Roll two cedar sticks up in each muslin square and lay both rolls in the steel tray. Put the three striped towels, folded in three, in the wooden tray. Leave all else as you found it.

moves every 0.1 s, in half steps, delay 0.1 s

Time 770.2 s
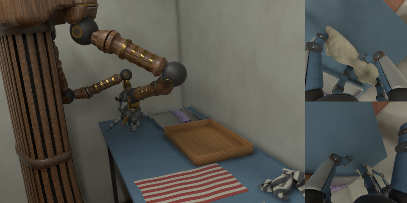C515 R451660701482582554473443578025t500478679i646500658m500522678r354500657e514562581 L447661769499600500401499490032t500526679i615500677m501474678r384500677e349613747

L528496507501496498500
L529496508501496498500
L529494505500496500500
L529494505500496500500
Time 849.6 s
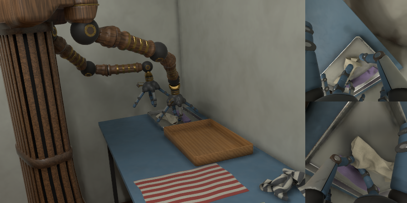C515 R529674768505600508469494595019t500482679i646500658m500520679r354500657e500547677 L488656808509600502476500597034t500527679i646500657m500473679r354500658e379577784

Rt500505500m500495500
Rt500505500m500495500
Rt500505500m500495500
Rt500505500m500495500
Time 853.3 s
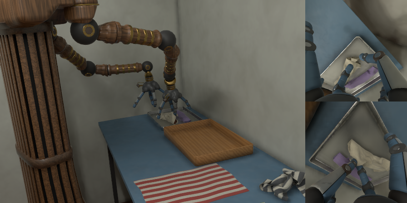C515 R522661764507598518468485593000t500493682i616500677m500511684r384500677e514531664 L488656808509600502476500597034t500527679i646500657m500473679r354500658e379578784

R481474485513500500500e521488468
R483480486510498500500
R486488489507498501500
R492492494
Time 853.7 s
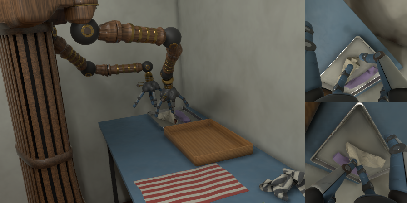C515 R518657761508596527467477591000t500493682i616500677m500511684r384500677e518527657 L488656808509600502476500597034t500527679i646500657m500473679r354500658e379578784

R498496496502500501500
R500498497
hold
hold
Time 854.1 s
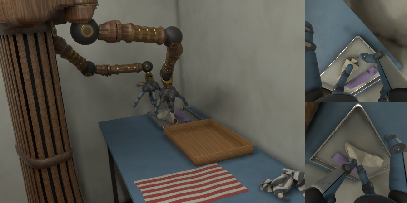C515 R518656761507596528467476591000t500493682i616500677m500511684r384500677e519527656 L488656808509600502476500597034t500527679i646500657m500473679r354500658e379578784

hold
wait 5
R494496495 L503496497500504500500
R488492493503500500500 L508494496500508500500
R482488491504500498500 L515494494502510501500
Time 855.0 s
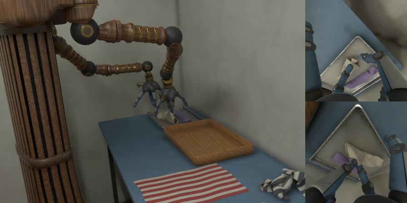C515 R517656761507596529467475591000t500493682i616500677m500511684r384500677e519527656 L489656808509600502479500598034t500527679i646500657m500473679r354500658e380577784

R477486487504500498500 L518492491502512501500
R476484486 L518492491503516500500
R477484487503498500500e504490495 L518492494503516500500
R477484487504498501500e504490495 L518492494500514500500
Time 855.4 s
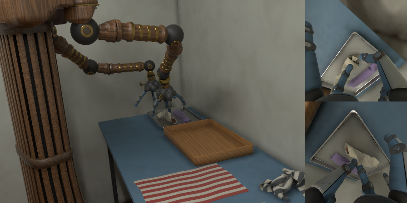C515 R512653759508595531466473590000t500493682i616500677m500511684r384500677e521523653 L493655806508600502490498599034t500527679i646500657m500473679r354500658e385574784

R477486487504500501500 L519492495500514500500
R477486487506500499500 L521492493503514500500
R474486487 L520492491503514500500
R476484486503500500500 L516490493501514498500
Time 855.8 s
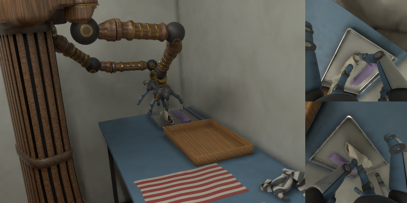C515 R507650756508594534466470589000t500493682i616500677m500511684r384500677e522522650 L498654806508600502500498600034t500527679i646500657m500473679r354500658e390571784

R477484487503498500500 L515492494501514498500
R482488491503498500500 L514494496502512501500
R485492493503500500500 L511494496502508501500
hold
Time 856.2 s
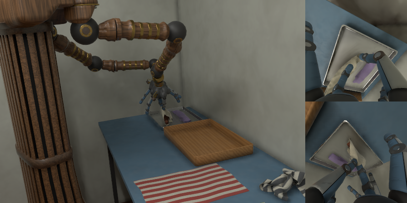C515 R503647754508593536465469588000t500493682i616500677m500511684r384500677e523521647 L501652805508600502509497600034t500527679i646500657m500473679r354500658e393569783

hold
hold
hold
hold
